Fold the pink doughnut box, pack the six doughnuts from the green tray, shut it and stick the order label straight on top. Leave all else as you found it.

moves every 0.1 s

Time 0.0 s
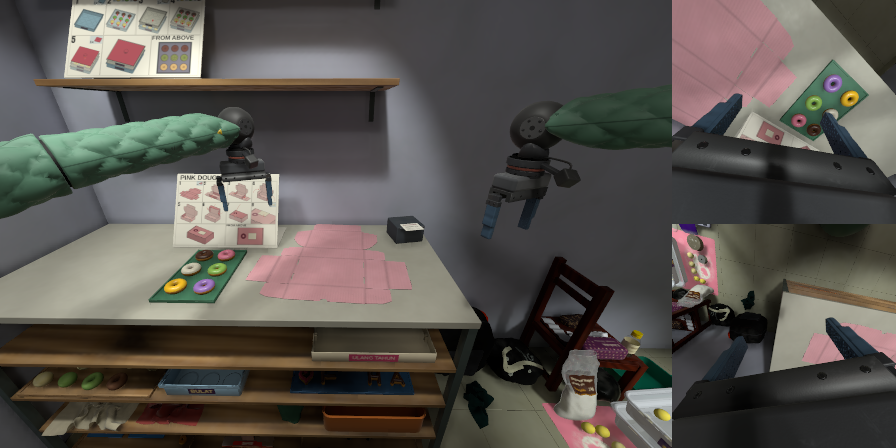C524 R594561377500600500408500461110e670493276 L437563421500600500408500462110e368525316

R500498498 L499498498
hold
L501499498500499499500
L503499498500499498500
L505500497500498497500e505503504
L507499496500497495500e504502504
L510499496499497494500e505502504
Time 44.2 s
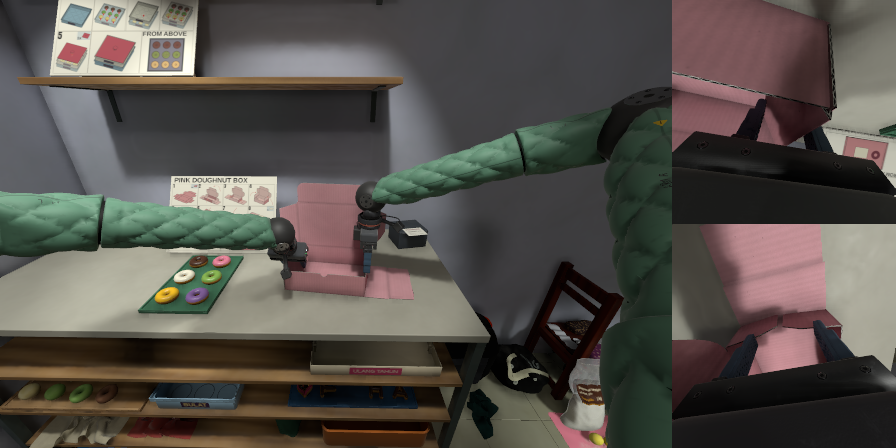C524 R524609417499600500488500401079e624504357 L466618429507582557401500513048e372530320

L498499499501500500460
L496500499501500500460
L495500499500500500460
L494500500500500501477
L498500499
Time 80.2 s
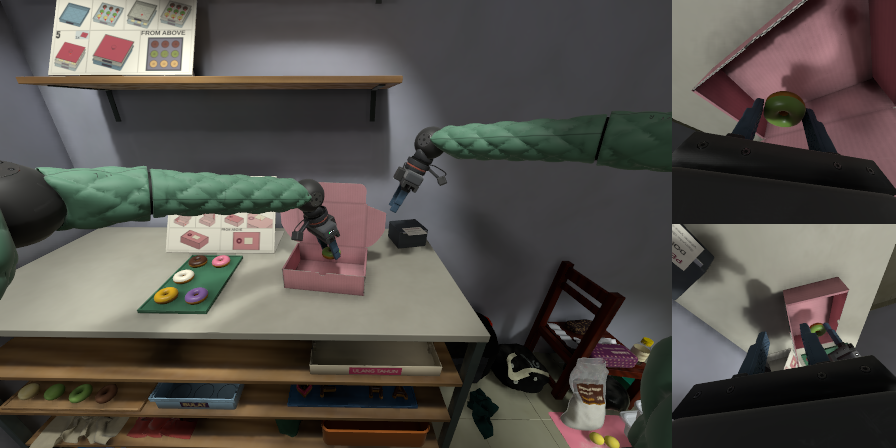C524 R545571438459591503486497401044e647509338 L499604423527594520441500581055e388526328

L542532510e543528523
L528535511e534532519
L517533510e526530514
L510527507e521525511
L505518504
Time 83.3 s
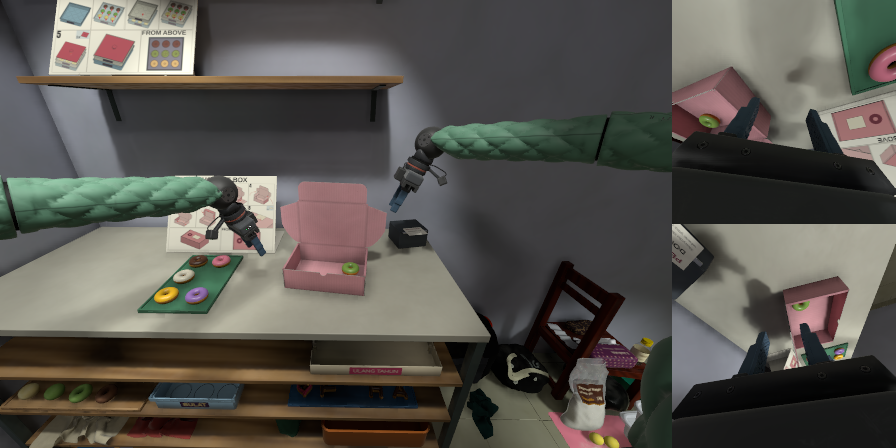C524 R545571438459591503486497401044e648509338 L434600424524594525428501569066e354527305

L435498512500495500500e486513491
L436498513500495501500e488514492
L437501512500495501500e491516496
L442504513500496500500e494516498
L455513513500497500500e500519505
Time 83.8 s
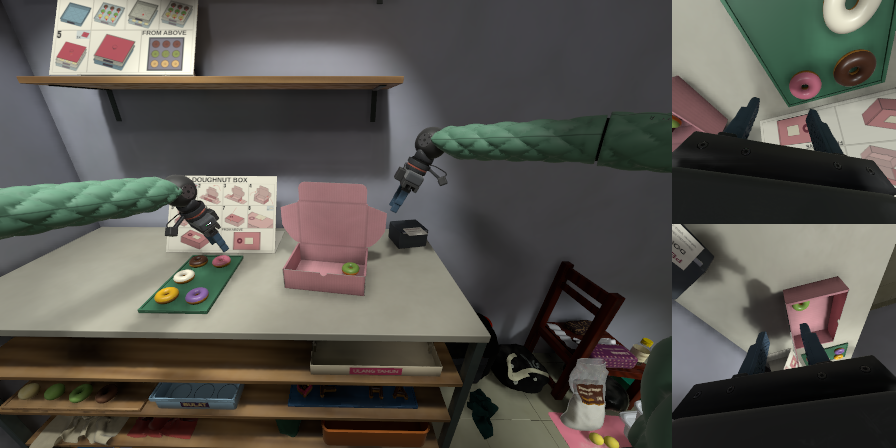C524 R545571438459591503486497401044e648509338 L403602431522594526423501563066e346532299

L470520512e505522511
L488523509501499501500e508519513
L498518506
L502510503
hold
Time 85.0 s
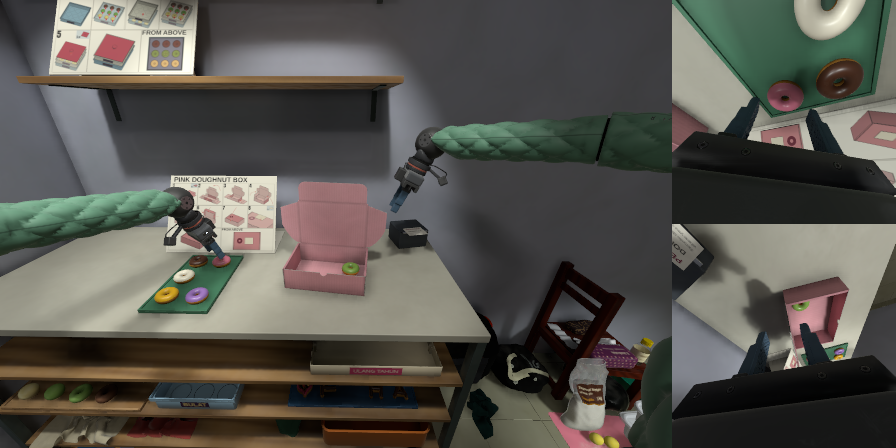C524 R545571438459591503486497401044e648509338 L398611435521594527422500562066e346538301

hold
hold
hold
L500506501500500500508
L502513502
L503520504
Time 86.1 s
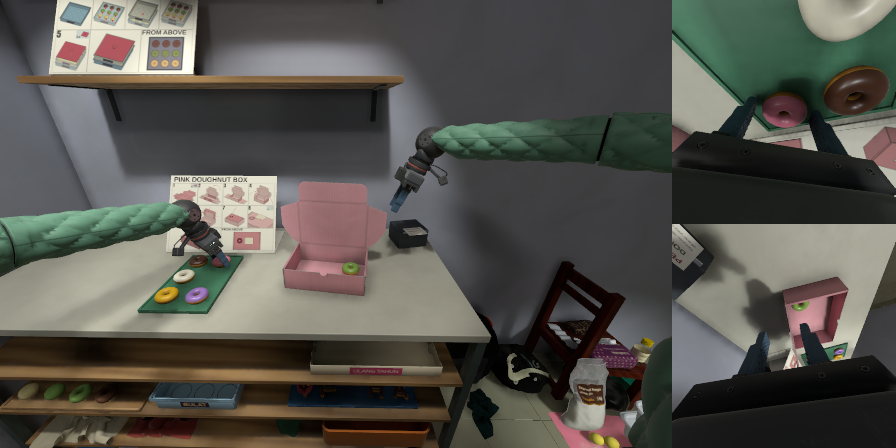C524 R545571438459591503486497401044e649509338 L400621438521594527422500562074e349543304

hold
hold
L499499498500500500481
hold
hold
hold
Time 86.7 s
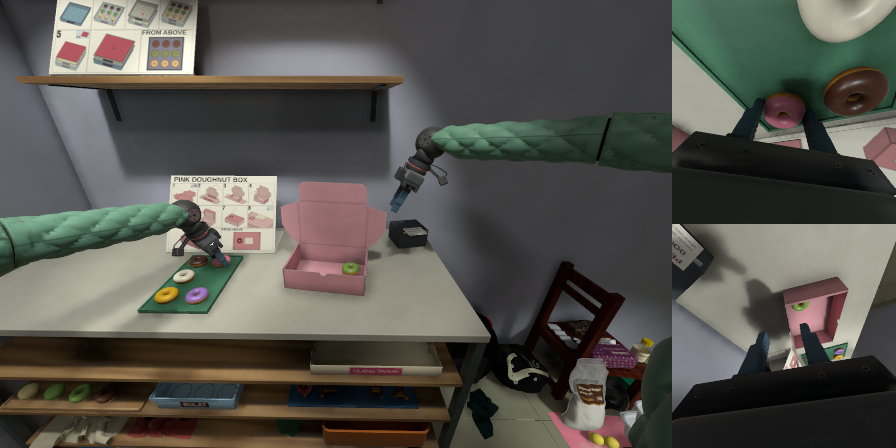C524 R545571438459591503486497401044e648509338 L400621438521594527422500562055e348544304

L499495498
L498491497
L496484495
L495476492
L494470491e499491497
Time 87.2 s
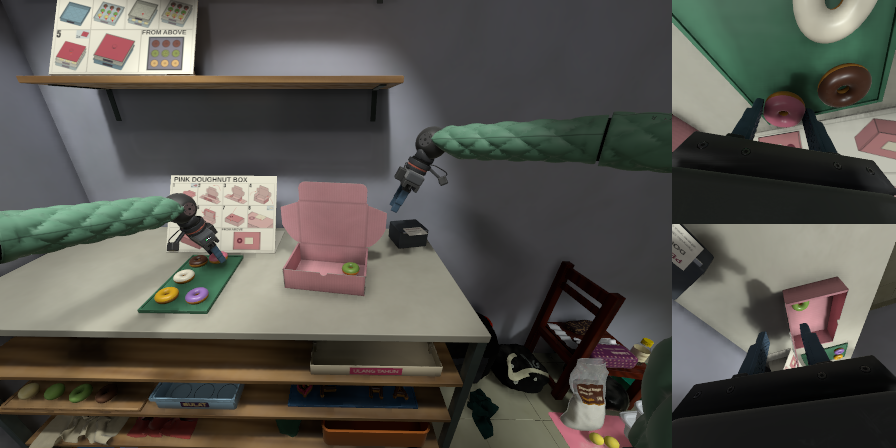C524 R545571438459591503486497401044e649509338 L398615436521594527422500562055e347541302

L493469490e499490497
L494474492e501492499
hold
hold
hold
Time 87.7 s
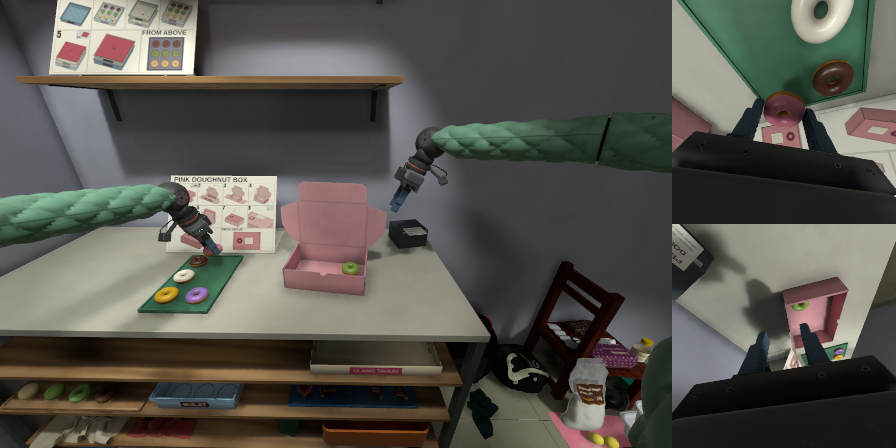C524 R545571438459591503486497401044e648509338 L397607434521594527422500562055e345536299

L499498499
hold
hold
L500497498
L499497498
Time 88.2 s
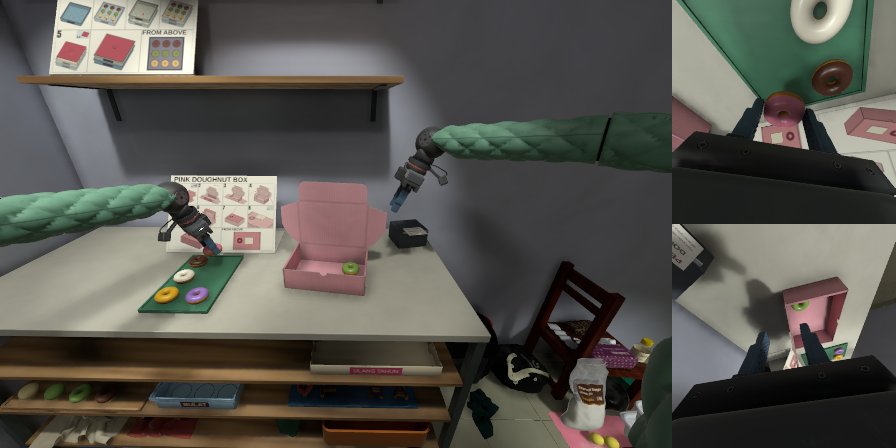C524 R545571438459591503486497401044e649509338 L397607434521594527422500562055e345536299

hold
hold
hold
L513497495500502500500
L527495492500504500500
L541493489500505500500e512499512
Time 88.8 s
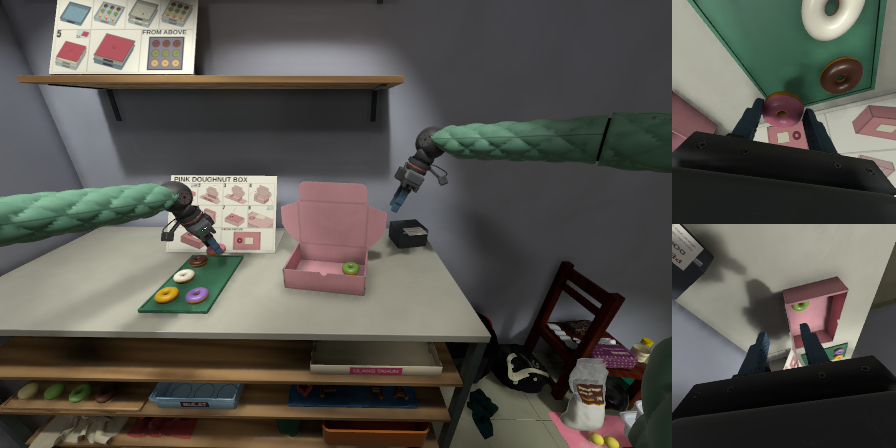C524 R545571438459591503486497401044e649509338 L402606432522594526424500564055e346535299

L547493488500504500500e514496513
L554492486500504500500e516497515
L558492485500505499500e519497518
L560492485500505499500e521494518
L562491485500505500500
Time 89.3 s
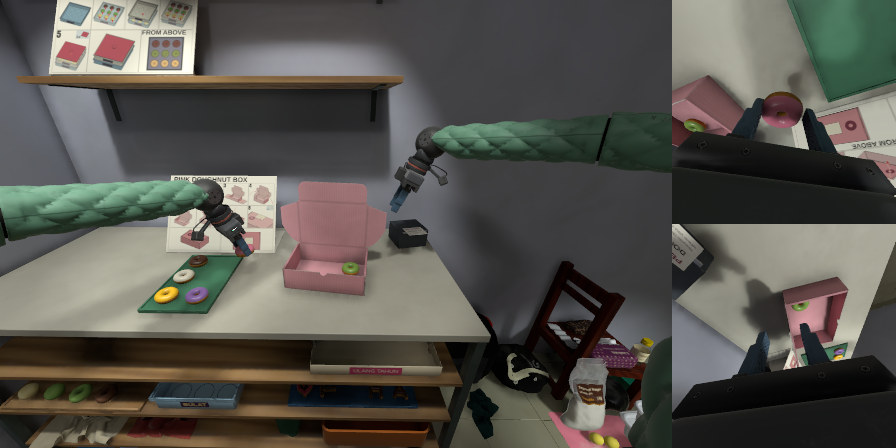C524 R545571438459591503486497401044e648509338 L429603426524594524429500570055e352530304

L562491487500505500500
L561493490500504500500e529500524
L564496494500505499500e536498528
L562496498500505499500
L563499502500505500500
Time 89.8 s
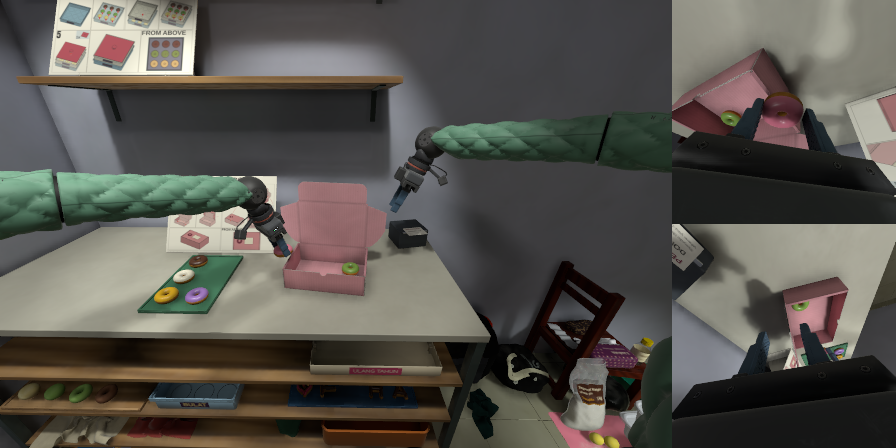C524 R545571438459591503486497401044e648509338 L461601422526594522435500576055e365526314

L562502505500504500500e546510532
L559512509500504500500e548515532
L554522512500504499500e547523531
L540532512e539529526
L527536512501501500500e533529521
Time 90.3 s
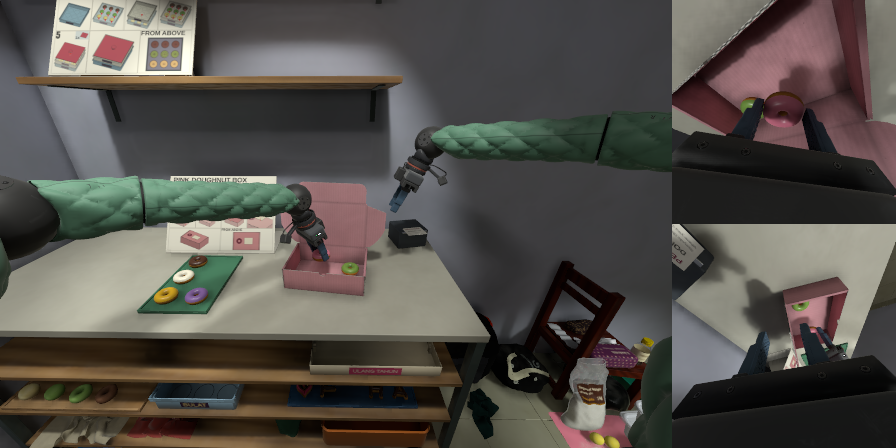C524 R545571438459591503486497401044e647509338 L489609427528594519440501580055e386532328

L515532510e525528516
L509525507e519524512
L505517504
L503509502
L501503500
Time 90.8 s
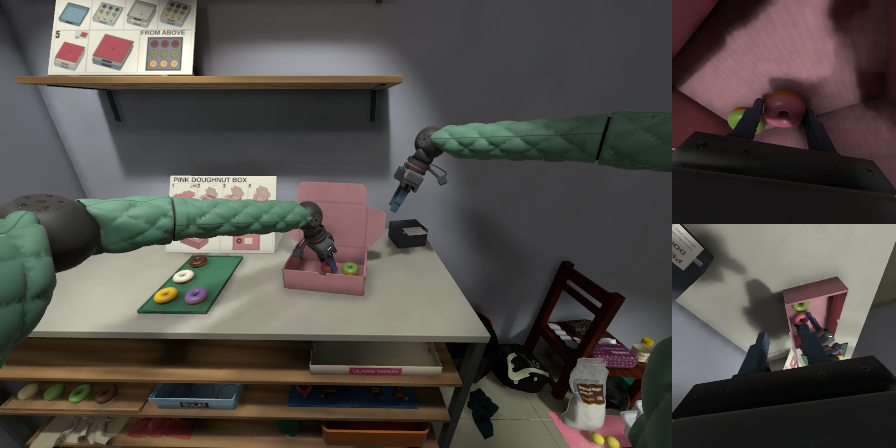C524 R545571438459591503486497401044e648509338 L494622431527594520440500580055e392539332

L500500499
hold
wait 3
L500499499
hold
hold
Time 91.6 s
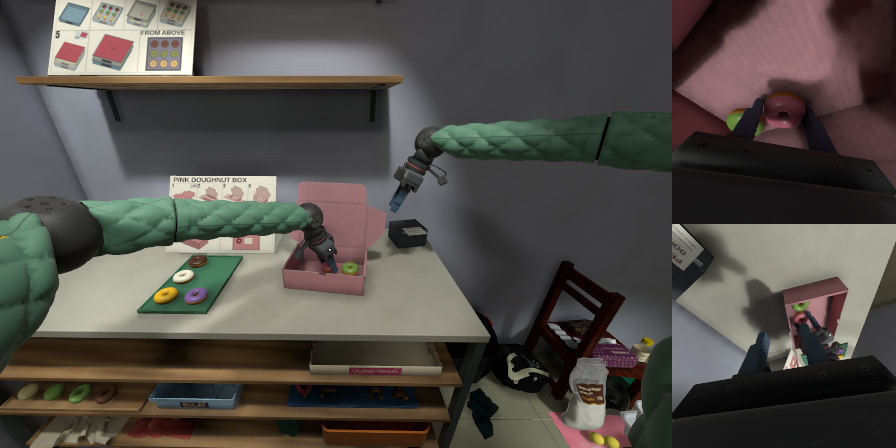C524 R545571438459591503486497401044e647509338 L495623432527594520440500580055e393540332

L499498499
hold
L499498499500500500511
hold
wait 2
L499496498
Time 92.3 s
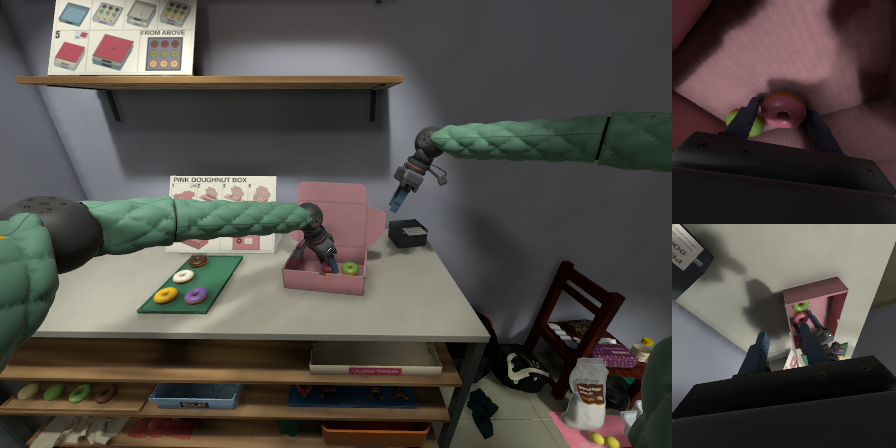C524 R545571438459591503486497401044e647509338 L494623432527594520440500580066e393540332

L497488495
L493477492
L487465488e490485493
L479460486500499500500e485482490
L468459485500496500500e476480484
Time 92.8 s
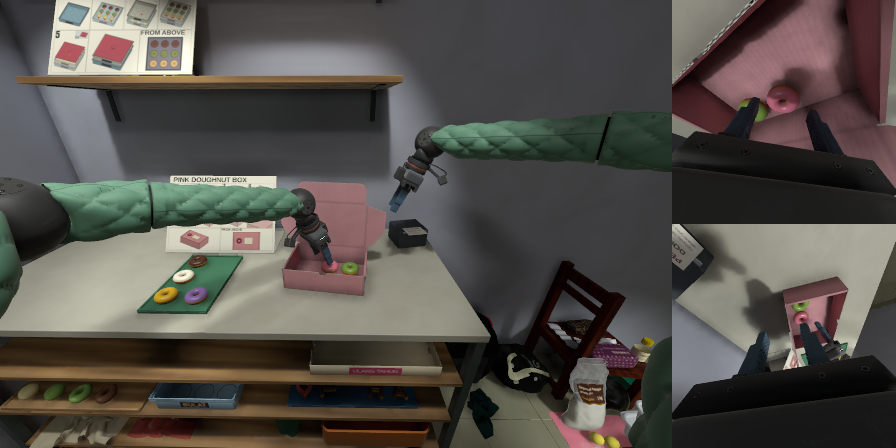C524 R545571438459591503486497401044e647509338 L488609427527594521439500580066e386532328

L455464485500490500500e470480480
L444476487500481499500e468479477
L438487489500472500500
L435494492499468500500
L436497495499468500500e479486481
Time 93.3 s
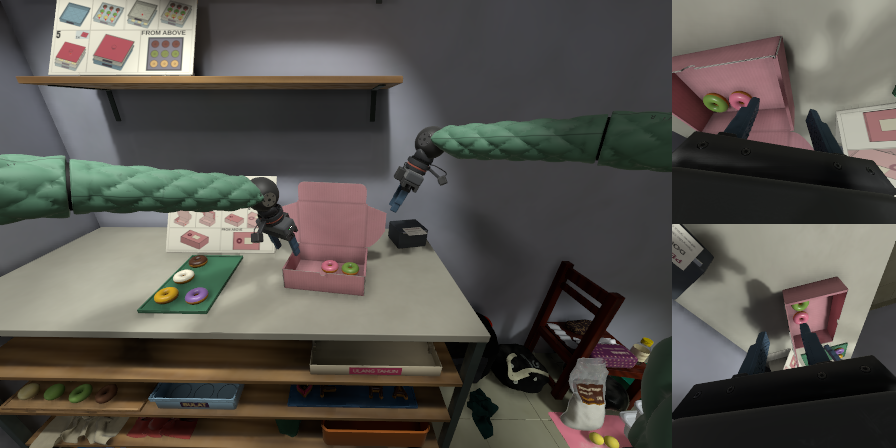C524 R545571438459591503486497401044e648509338 L459600422517594530412500548066e369519314

L436499499500468500500e484488484
L436497502500468500500e488488486
L435498505500467500500e492493490
L437497508500468501500e496496495
L437498510500468501500e499498498
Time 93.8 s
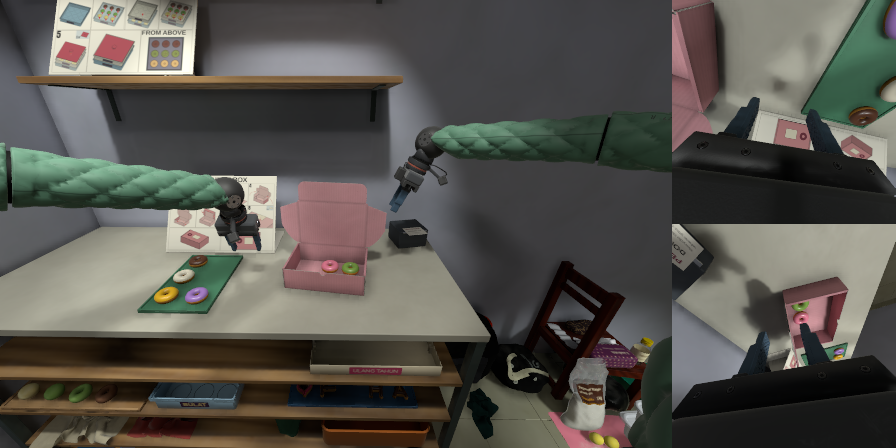C524 R545571438459591503486497401044e648509338 L426600425498594534400500493066e361511305

L437498510500468500500e500499500
L436499510500468500500e501502502
L436498510500468501500e503505505
L438501510500467501500e506509509
L444506509500470500500e508513513
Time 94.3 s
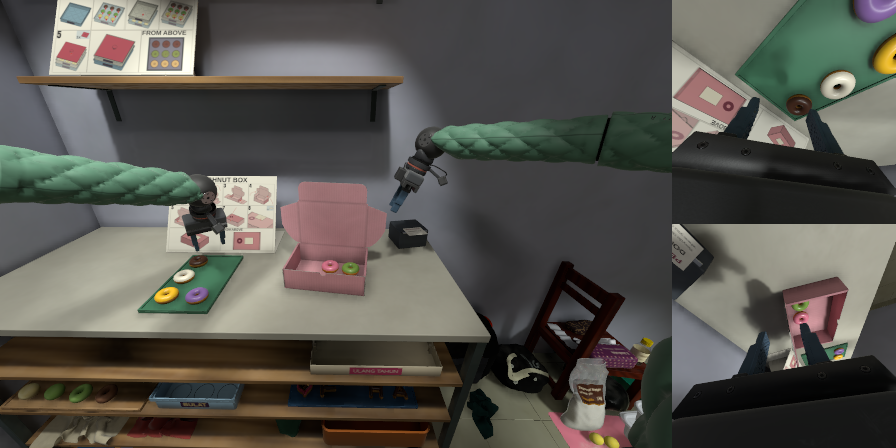C524 R545571438459591503486497401044e648509338 L395601431480594527420500440066e360509303

L455513509500478500500e504523514
L465519509500487501500e497536514
L480521507e497536513
L489518504e502526512
L497510501
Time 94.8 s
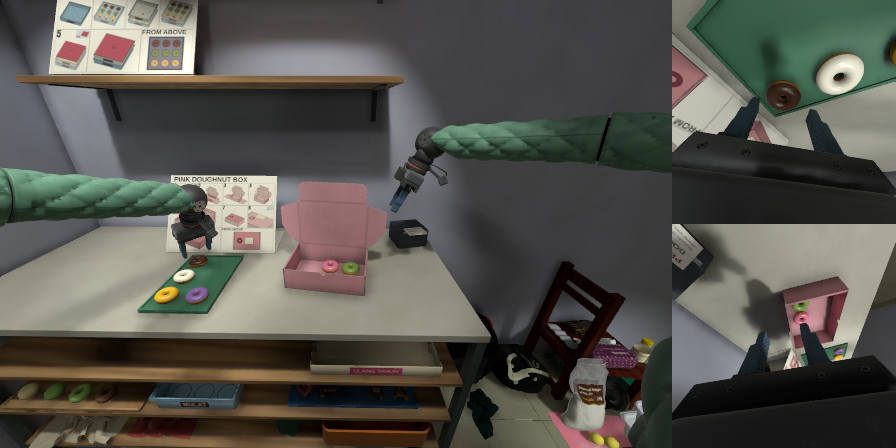C524 R545571438459591503486497401044e649509338 L382610435475594523431500427066e358519306

hold
hold
hold
hold
hold
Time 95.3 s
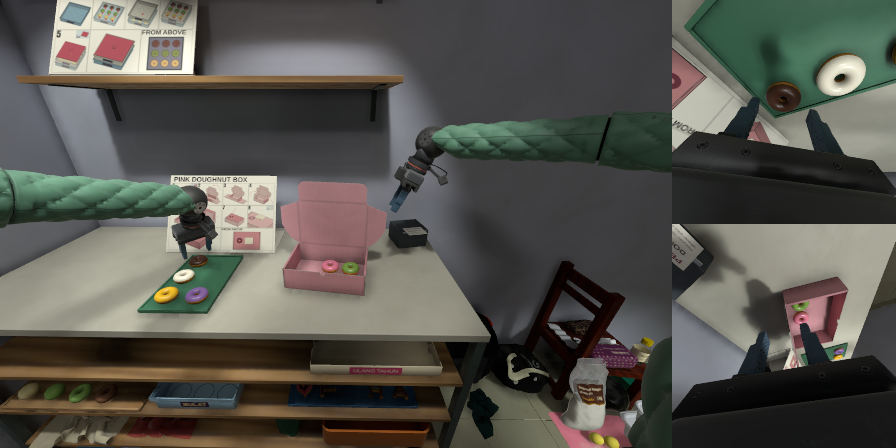C524 R545571438459591503486497401044e648509338 L382611435475594523431500428066e358520306

R499498499 L499499499
hold
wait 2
R499498498 L498506501500500500508
L496513503
L494521504
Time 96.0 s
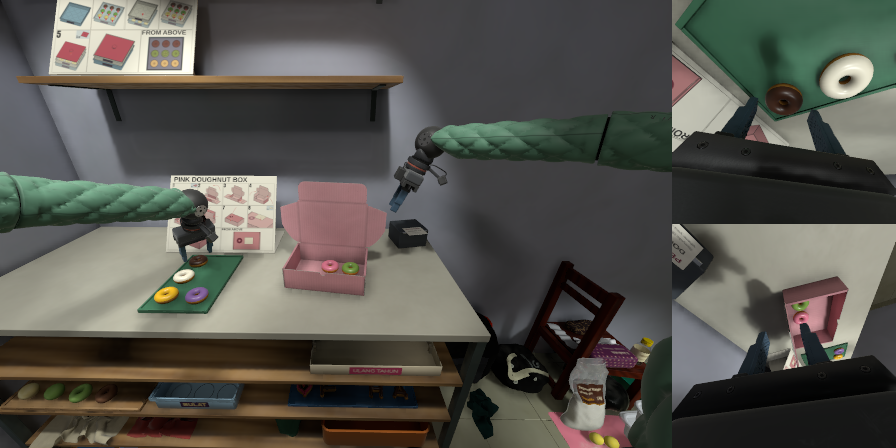C524 R545571438459591503486497401044e648509338 L381614436475594523431500428074e358522307

L494521504
L495517503e507518511
L497509502501500500500e507512509
L499503500
hold
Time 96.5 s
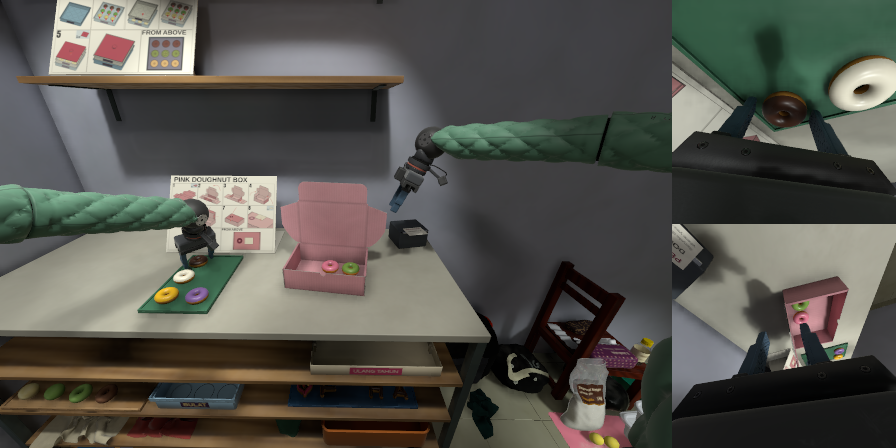C524 R545571438459591503486497401044e648509338 L379621438475594524431500428074e359527309

hold
hold
L499499499500500500481
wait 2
L500498498
hold
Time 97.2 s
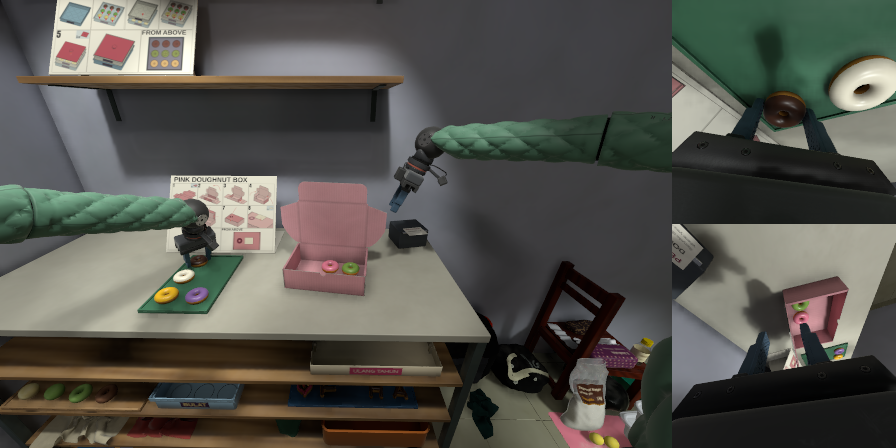C524 R545571438459591503486497401044e648509338 L379622438475594524431500428055e359527309

hold
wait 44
L500496498
L502491497
L504483495
L506476493
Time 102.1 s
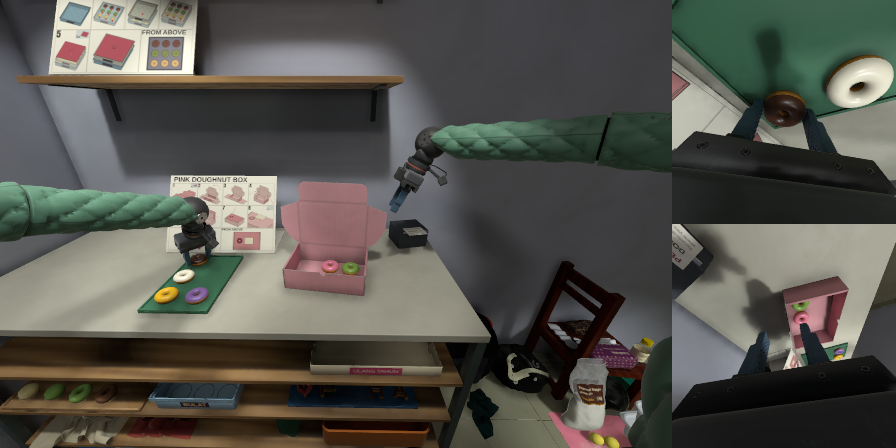C524 R545571438459591503486497401044e648509338 L380619437475594524431500428055e358525308

L507470492e505490501
L507469491e505488500
L506475493e505494502
L502486496e505501504
hold
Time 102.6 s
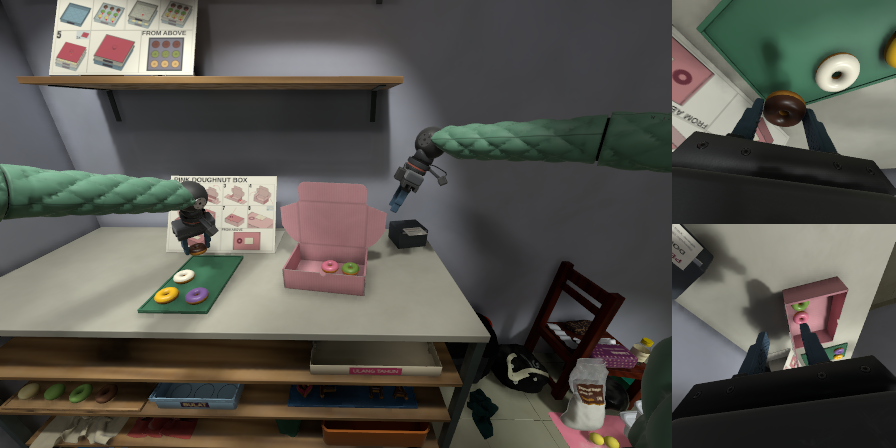C524 R545571438459591503486497401044e648509338 L383607435475594524431500428055e358518305

hold
hold
hold
hold
L513497496500501500500
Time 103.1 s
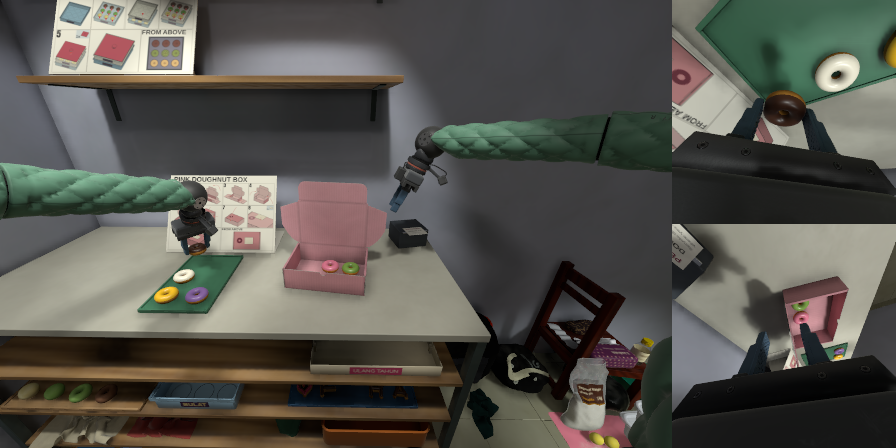C524 R545571438459591503486497401044e648509338 L383607434475594524431500428055e358518305

L527496493500502500500
L542495490500503500500e515498512
L550493489500503500500e518495513
L557492488500503500500e522494515
L562493486500503500500e524495516
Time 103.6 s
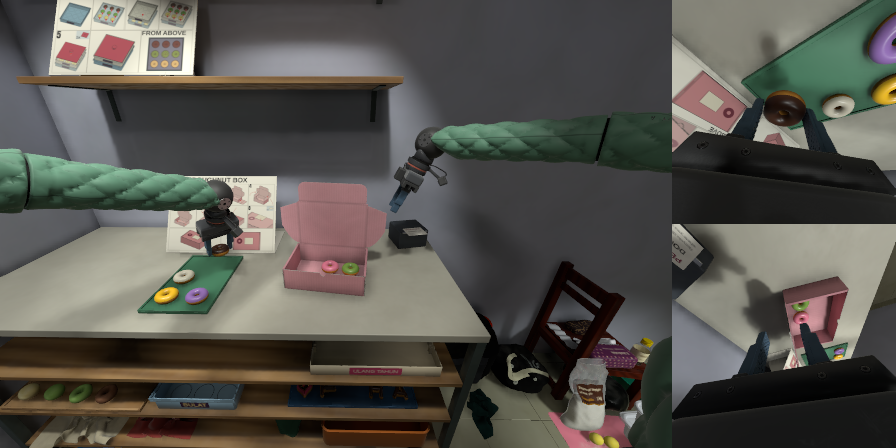C524 R545571438459591503486497401044e648509338 L407605430476594525427500431055e363513308

L563493485500503499500e526495517
L564492486500504499500e529495518
L564492486e531496519
L564494487500503500500e533499520
L566493490500503500500e537500522
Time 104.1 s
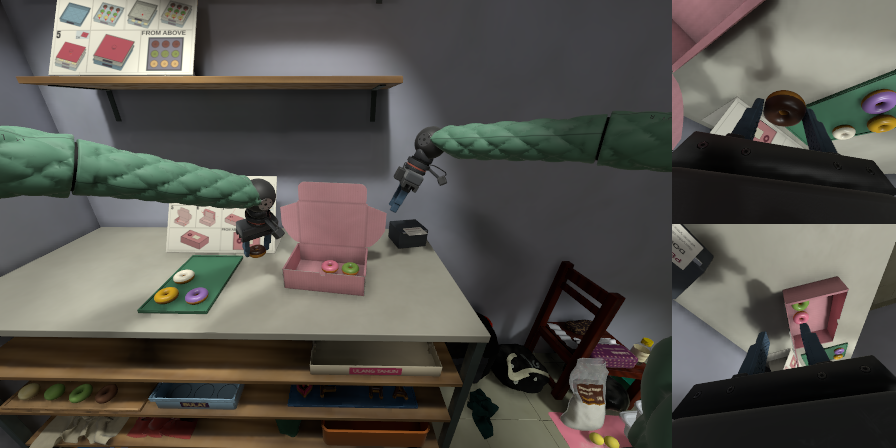C524 R545571438459591503486497401044e648509338 L440602423478594526424500435055e376507314

L566494493500504500500e540502523
L565495498500503500500e544505525
L564499503500503499500e546510526
L561509511500503499500e549519529
L552521516500503500500e548529530
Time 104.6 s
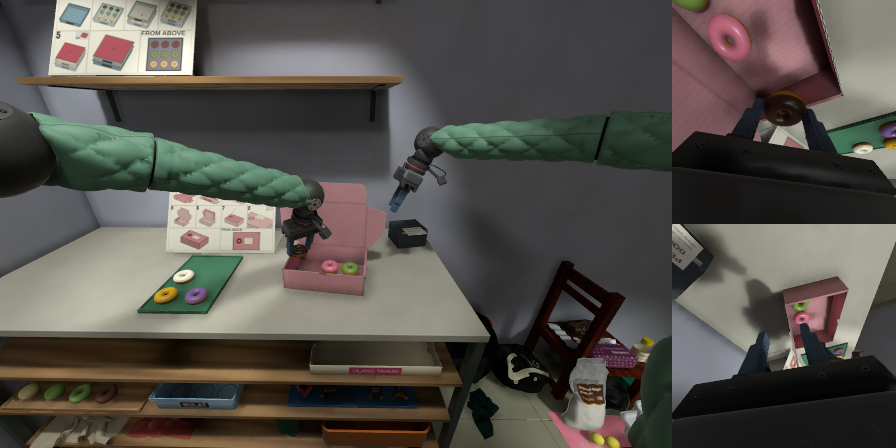C524 R544571438459591503486497401044e647509338 L472604426479594527420500440055e397507324

L531532518500502500500e537535526
L513539517e526538522
L498536515e514535516
L495529511e510530512
L495518506
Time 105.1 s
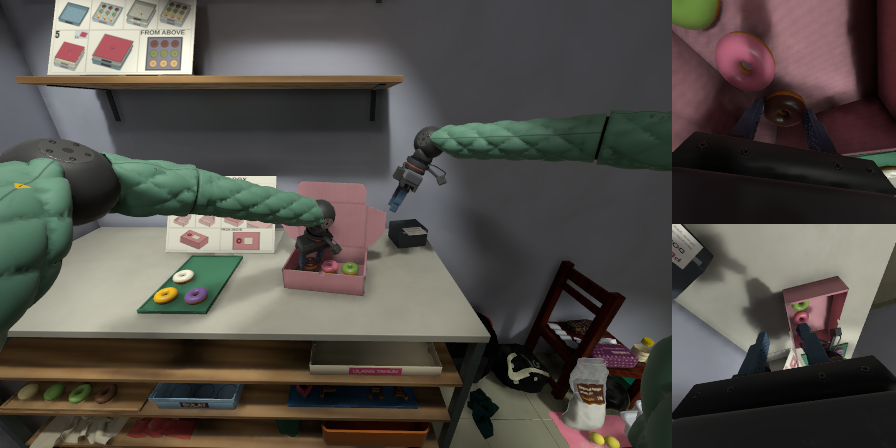C524 R544571438459591503486497401044e647509338 L477621433480594527420500440055e407520332

L498510502
L498503501
hold
hold
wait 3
L500497498
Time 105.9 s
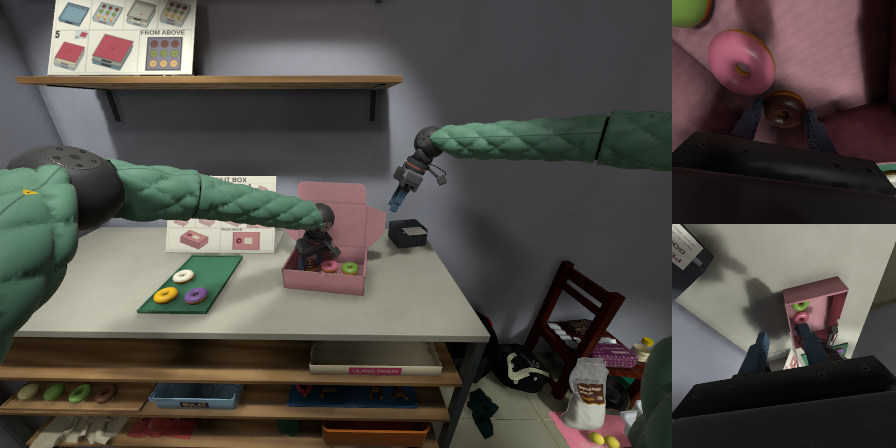C524 R544571438459591503486497401044e647509338 L477623434480594527420500441055e407522333

hold
hold
hold
L499499499500500500511
hold
hold
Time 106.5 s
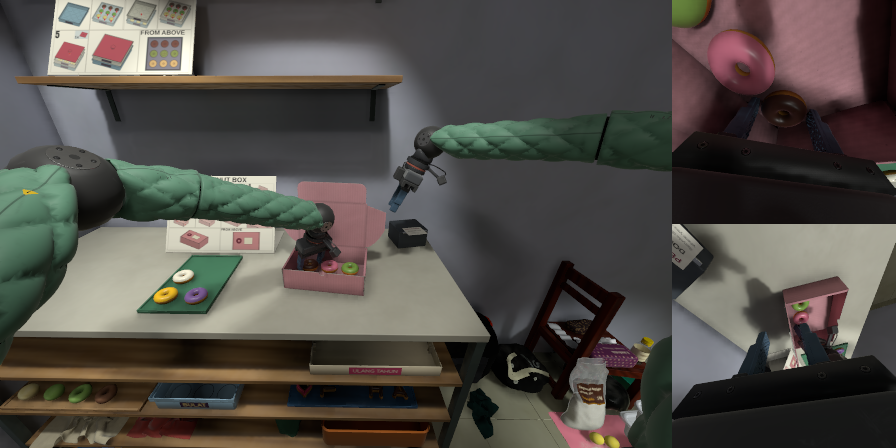C524 R544571438459591503486497401044e647509338 L477623434480594527420500441066e407522333

hold
L501492496
L503481492
L503468487
L502459482e498480493
L490456480499500499500e488477488
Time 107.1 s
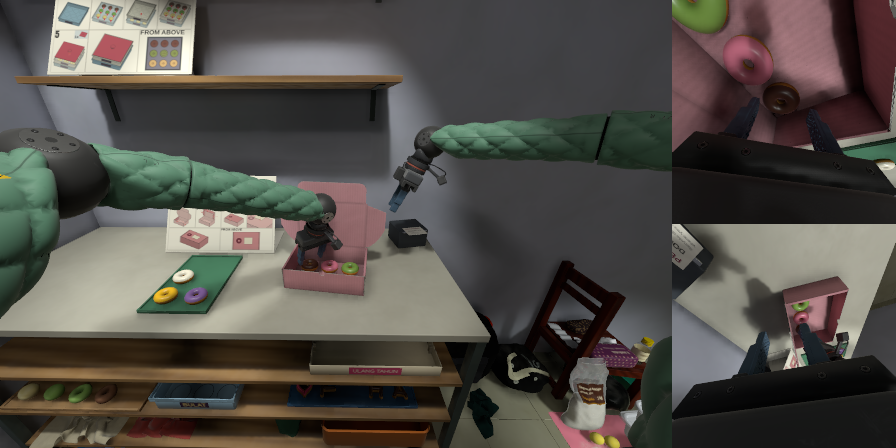C524 R544571438459591503486497401044e647509338 L478612430480594527419500441066e405515330

L470461478497500498500e471484484
L450473478495500496500e456494481
L438485481494500495500e450503480
L434495481494500495500e449511480
L434499478493500495500e449513478
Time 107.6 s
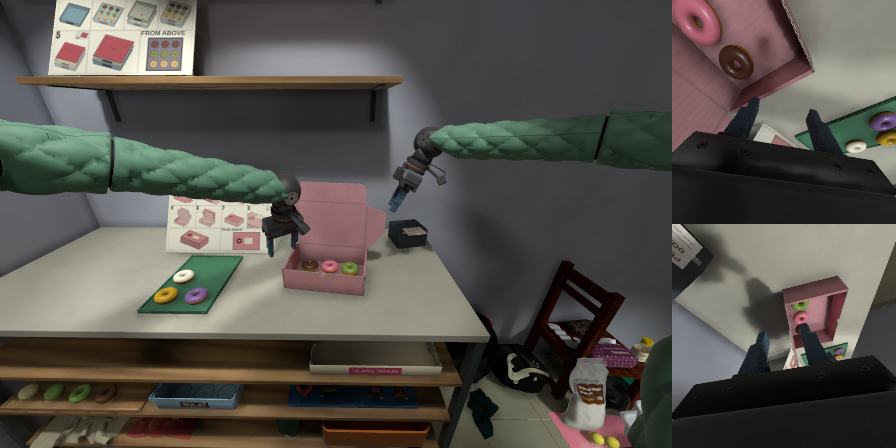C524 R544571438459591503486497401044e647509338 L454600420486597520419501441066e381508318

L437499473493500496500e452512476
L438498469493499496500e453511473
L439498468494499496500e454513471
L439498468494500495500e456513469
L440501468493500495500e460514469
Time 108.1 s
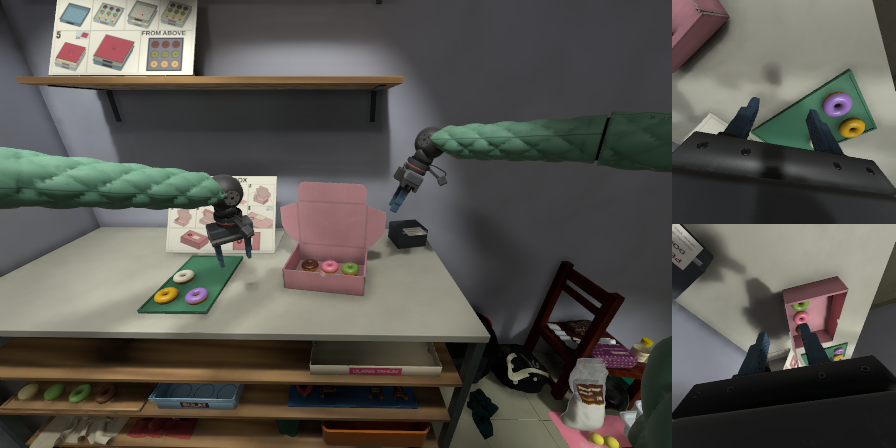C524 R545571438459591503486497401044e648509338 L424600406494599510420501441066e355511300

L441503468493500495500e463515470
L449509472494500496500e470517476
L462516479495500497500e480519486
L476521486e489519496
L488522493e496518504
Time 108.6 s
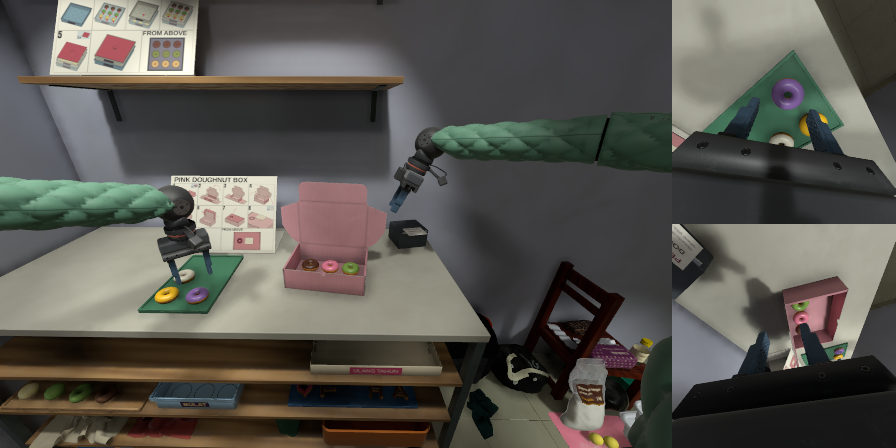C524 R545571438459591503486497401044e648509339 L401607394500600501420500441066e341518287

L496516497e501513508
L499508498e503509508
Le504504507
hold
hold
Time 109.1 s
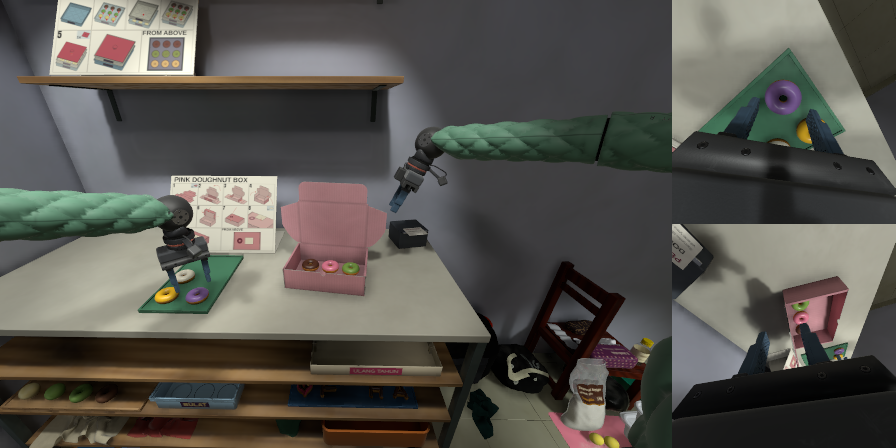C524 R545571438459591503486497401044e648509338 L400611393500600500420500441066e340519287

hold
hold
L501499500
hold
hold
hold
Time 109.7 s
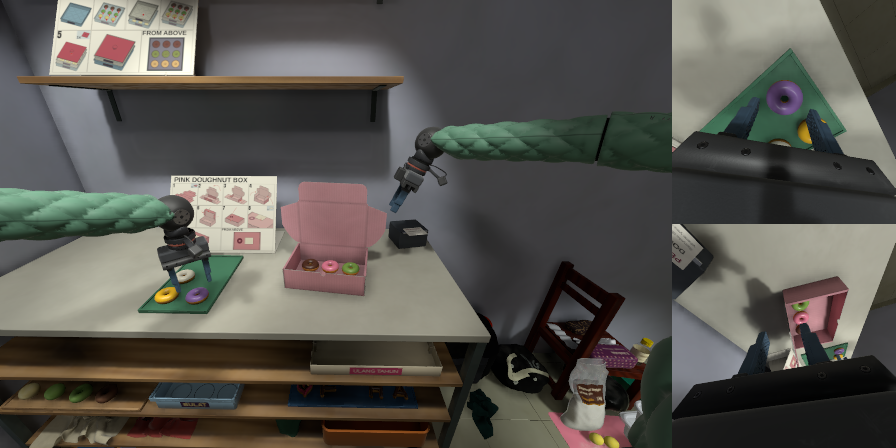C524 R545571438459591503486497401044e648509338 L400611394500600500420500441066e340520287

L499506498500500500508
L499513498
L500520498
L500521499
L500517499
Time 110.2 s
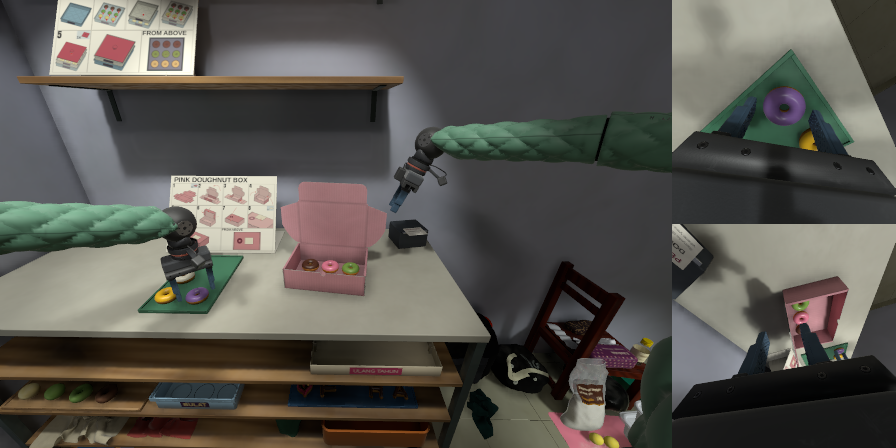C524 R545571438459591503486497401044e648509338 L400620394500600500420500441074e340524289

L500510499e505507509
L500504499
hold
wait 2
L499499498500500500481
hold
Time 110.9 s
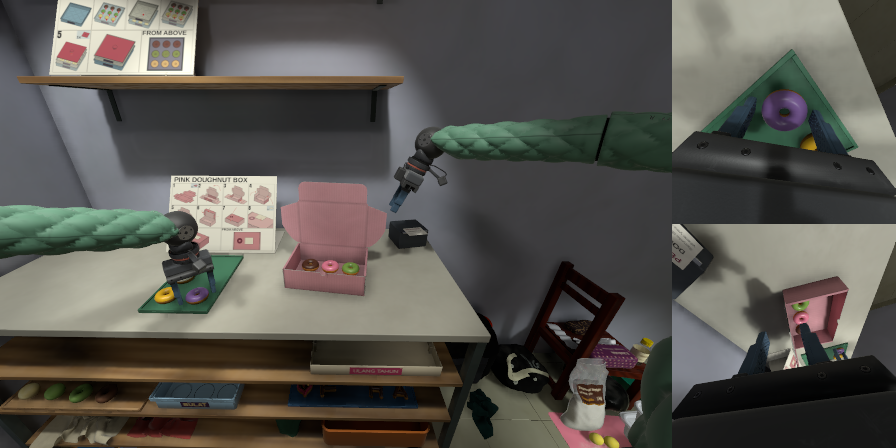C524 R545571438459591503486497401044e648509338 L400622394500600500420500441074e340524290

hold
L500498499
hold
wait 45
L500496499
L500491499
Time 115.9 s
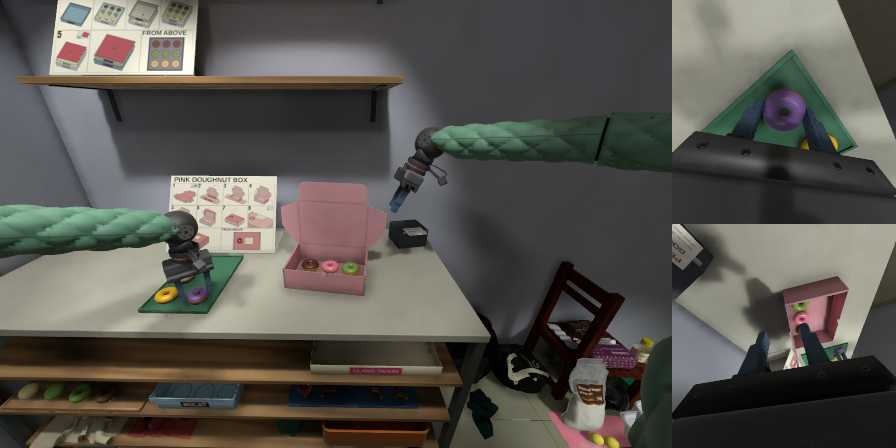C524 R545571438459591503486497401044e648509338 L401621394500600500420500441055e340524290

L500484499
L499476498
L499471498
L499468499e504491501
L500475499e505493503
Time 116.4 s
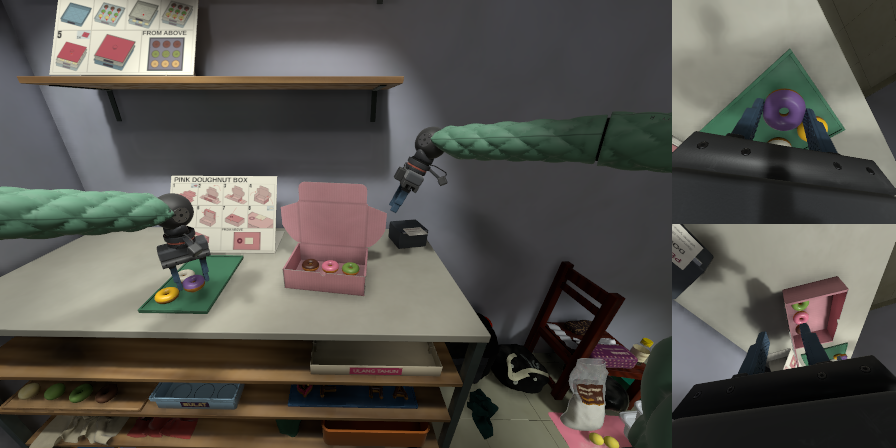C524 R545571438459591503486497401044e648509338 L401609394500600500420500441055e340520287

L500487499e505498505
Le504503506
hold
hold
hold
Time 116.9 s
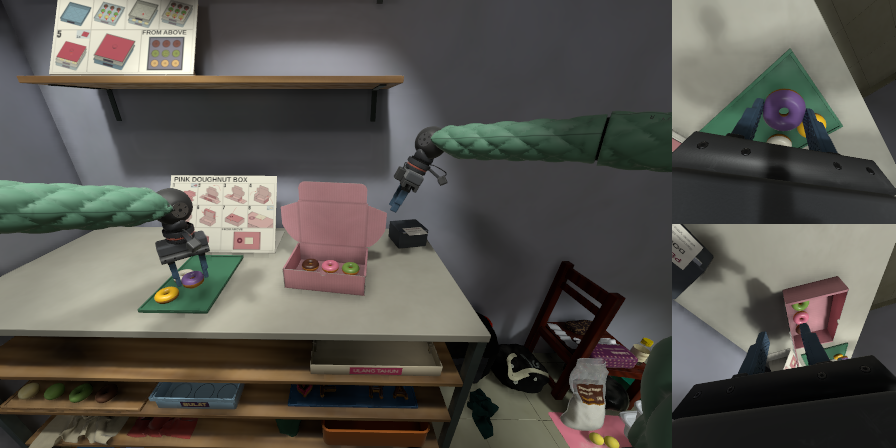C524 R545571438459591503486497401044e648509338 L401607394500600500420500441055e340518287

hold
L499498498
hold
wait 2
L512497505
L525495512
